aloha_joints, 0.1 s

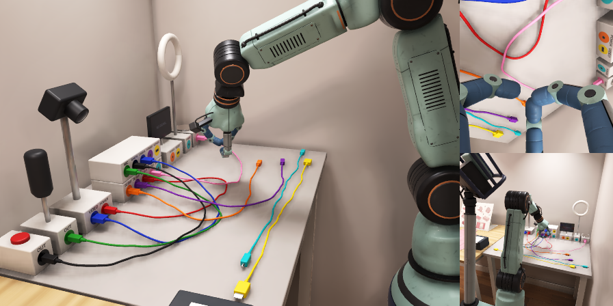R joints -6 -2 104 -34 55 82, 483 -67 114, 26 -42 -87, 45 -75 49, 10, tips 0 -27 132, 5 0 132, -6 0 131. Torso joints 51. Base. Camera 149 843 446, 30 -89 -35, -95 -32 -2
[-0.103, -0.038, 1.822, -0.597, 0.965, 1.433, 0.07, 0.000, -0.027, 0.132, 0.005, 0.000, 0.132, -0.006, 0.000, 0.131, 0.051, 0.000, 0.000, 0.000]

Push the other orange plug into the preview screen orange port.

[0.007, -0.051, 1.844, -0.594, 0.958, 1.453, 0.14, 0.000, -0.007, 0.120, -0.021, -0.012, 0.100, 0.020, -0.012, 0.100, 0.051, 0.000, 0.000, 0.000]
